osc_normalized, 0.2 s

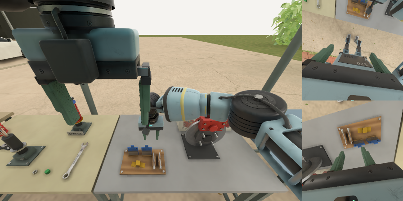R 518 0 226, 0 -1 -100, -1 100 -1, 50. L 290 71 562, 0 0 -100, 0 -100 0, 110. Base. Camera 152 0 680, 84 0 -54, 0 -100 0

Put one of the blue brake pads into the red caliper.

[0.167, 0.095, -0.241, -0.007, 0.000, 0.002, 0.18, 0.000, 0.000, 0.000, 0.000, 0.000, 0.000, -1.00, 0.000, 0.000, 0.000]
